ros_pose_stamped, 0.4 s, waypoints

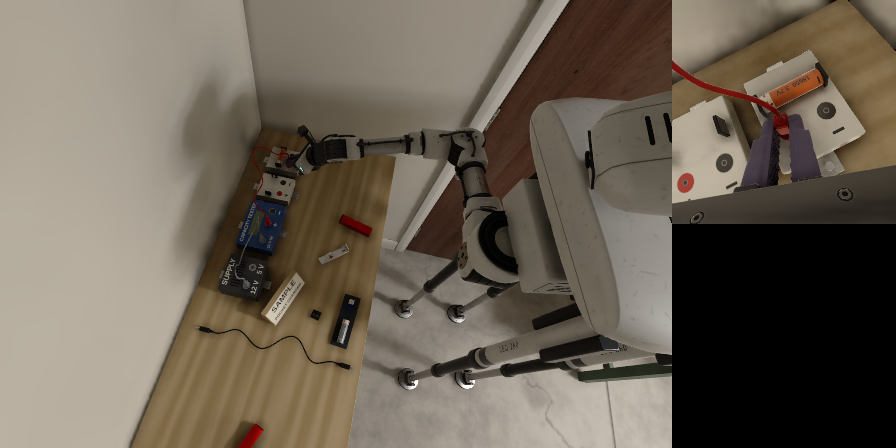R 710 -432 59, 62 -31 -72, -45 -89 -1, 11. Base. Camera 624 292 1036, -6 -45 -89, -100 -3 8
pose: {position: {x: 0.7104, y: -0.4315, z: 0.0589}, orientation: {x: 0.902, y: -0.214, z: 0.365, w: 0.083}}
gripper: {position: 0.0107}
base: {forward: 0.0000, left: 0.0000, turn_left: 0.000}

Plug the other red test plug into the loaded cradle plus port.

pose: {position: {x: 0.7128, y: -0.4332, z: 0.0396}, orientation: {x: 0.906, y: -0.214, z: 0.356, w: 0.082}}
gripper: {position: 0.0000}
base: {forward: 0.0002, left: 0.0000, turn_left: 0.000}
